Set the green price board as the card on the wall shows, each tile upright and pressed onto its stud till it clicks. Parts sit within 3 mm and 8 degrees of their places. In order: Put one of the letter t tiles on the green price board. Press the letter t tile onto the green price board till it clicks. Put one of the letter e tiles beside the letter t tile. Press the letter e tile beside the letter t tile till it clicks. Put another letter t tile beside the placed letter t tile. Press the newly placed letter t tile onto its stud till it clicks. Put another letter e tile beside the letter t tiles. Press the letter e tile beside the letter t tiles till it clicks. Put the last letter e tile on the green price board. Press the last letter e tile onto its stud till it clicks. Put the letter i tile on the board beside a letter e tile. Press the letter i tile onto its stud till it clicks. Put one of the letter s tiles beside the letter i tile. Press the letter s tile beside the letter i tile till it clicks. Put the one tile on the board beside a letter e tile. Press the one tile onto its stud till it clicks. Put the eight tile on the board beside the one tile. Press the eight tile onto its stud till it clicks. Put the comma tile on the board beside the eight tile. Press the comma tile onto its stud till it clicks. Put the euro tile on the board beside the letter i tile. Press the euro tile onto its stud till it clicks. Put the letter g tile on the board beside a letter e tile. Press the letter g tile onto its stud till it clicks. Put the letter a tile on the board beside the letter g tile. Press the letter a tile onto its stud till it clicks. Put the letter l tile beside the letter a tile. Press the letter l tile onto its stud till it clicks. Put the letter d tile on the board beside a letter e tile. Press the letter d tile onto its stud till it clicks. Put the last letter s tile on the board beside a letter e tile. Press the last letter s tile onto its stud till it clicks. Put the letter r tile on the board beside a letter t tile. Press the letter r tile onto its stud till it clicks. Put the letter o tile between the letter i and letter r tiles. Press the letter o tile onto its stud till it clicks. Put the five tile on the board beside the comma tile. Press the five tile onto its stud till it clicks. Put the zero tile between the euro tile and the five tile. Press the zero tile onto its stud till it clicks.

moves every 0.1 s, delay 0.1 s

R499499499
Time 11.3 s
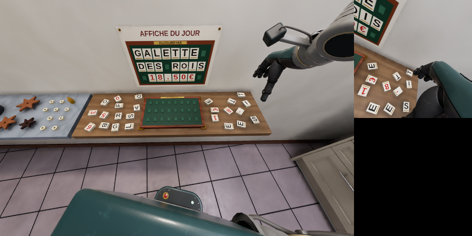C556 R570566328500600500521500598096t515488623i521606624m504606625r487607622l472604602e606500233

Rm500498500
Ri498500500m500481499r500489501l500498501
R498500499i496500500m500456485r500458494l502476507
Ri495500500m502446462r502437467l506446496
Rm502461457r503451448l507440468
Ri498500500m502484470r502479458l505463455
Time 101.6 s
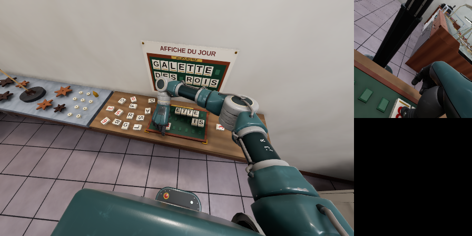C556 R486634326497599487478487403034t515513625i515579625m506544574r490540566l479540559e551577306

R534492497500507500500e538494495
R551496497501510500500e554496488
R561498497501511500500t500501499e560496482
R563499497502511499500
R562499497502512499500
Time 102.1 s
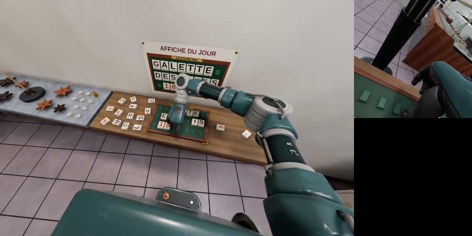C556 R510631325495599490463489408033t515514624i515579625m506544574r490540566l479540559e578574298

R562500497502512499500e549494472
R562500497502512498500
R562500498502511498500
R562500497501511498500
R562500497501512498500e531493468
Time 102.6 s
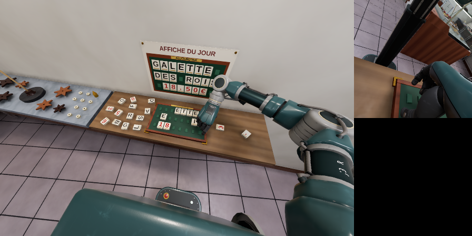C556 R542631324496600494445493417032t515514624i515579625m506544574r490540566l479540559e599572285

R562500498502512498500e527490470
R562500498502511498500e522491473
R561503498502511498500
R560507498502512497500
R553512497501510497500
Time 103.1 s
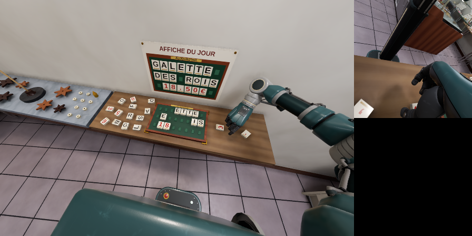C556 R579633323498600499426498433032t515514624i515579625m506544574r490540566l479540559e614568266

R540517498501507498500
R523515499501504499500
R508507499
hold
R498499499500500499500
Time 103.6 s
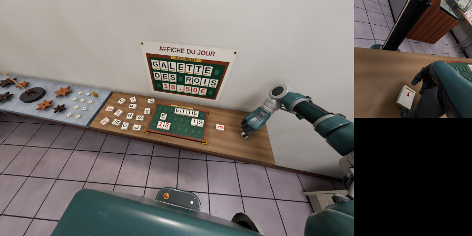C556 R595639322499600500420500440032t515514624i515579625m506544574r490540566l479540559e614570263

hold
hold
R498505500
R497510500e497502505
R497510500
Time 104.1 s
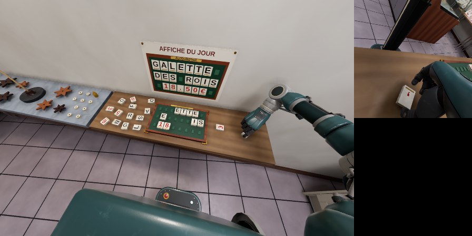C556 R595640323500600500420500440032t515514624i515579625m506544574r490540566l479540559e614570264

R498507500t500503500i500498500
R499504498t500505500i500495500
R499501498
Rt500504500i500496500
Rt501509499i501490499
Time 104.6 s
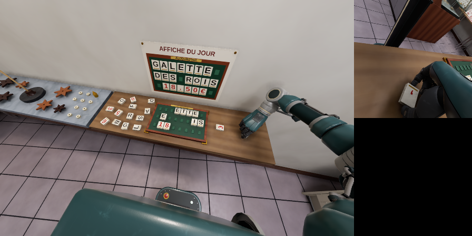C556 R595643323500600500420500440026t515519624i515575625m506544574r490540566l479540559e614571264

Rt502528492i503473492m500500497r500500497l500500498
R499498499t504540485i505461484
R499491499t503534488i504467488m500500497r500500497l501500497
R497482500t503527492i503473492m500500497r500500497
R486477501500498500500t502520495i504479495m500500497r500500497l501500498
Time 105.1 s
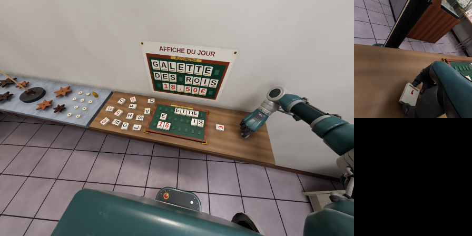C556 R594640323500600500420500440021t515522624i514573625m506544570r490540562l479540556e614570263

R472477502500494500500t501514497i503485497m500500497r500500497l500500498
R454482503500491500500t500509498i501490498m500500497r500500497l500500498e493495515
R440489504500488500500t500506499i500493499m500500497l500500498e487498523
R434494505500487500500t500504499i500495499m500500497r500501498l500501498e482503527
R434498505500487500500i500496499m500501498e477506531
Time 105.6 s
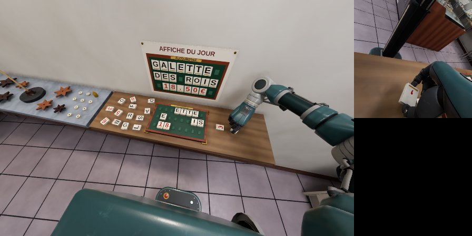C556 R569632325500600500432500427023t515520624i515573625m506544565r491540558l479540553e610568272

R434499505500487501500t501506499i501495499r499502499l500501499e472506534
R434499504500487501500t501510498i501491498e469506533
R434499504500487500500t501517497i502484497e463506535
R434500504500486500500t501521495i502480495r500501499l500501499e458505535
R434500505501486500500m500500499e454504533
